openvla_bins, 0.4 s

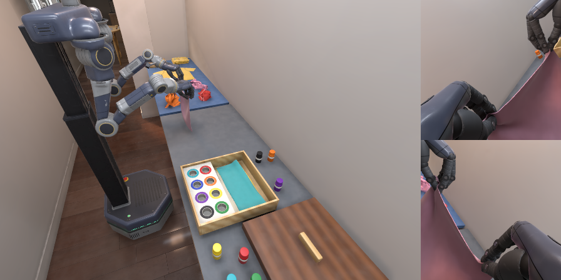R -129 -244 1087, 26 50 83, 55 -78 30, 0, tips 15 41 125, 22 49 125, 9 52 127, -12 47 121, -27 49 110. L -199 -372 1247, 41 77 48, -88 19 45, 0, tips 15 -50 120, 22 -57 127, 4 -54 125, -13 -48 122, -27 -50 109. Base. Camera 750, -1 -78 -63

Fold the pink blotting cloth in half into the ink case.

139 97 109 118 120 132 0 128 128 128 128 128 128 128 128 128 128 128 128 128 128 128 140 98 109 132 123 140 0 128 128 128 128 128 128 128 128 128 128 128 128 128 128 128 128 128 128
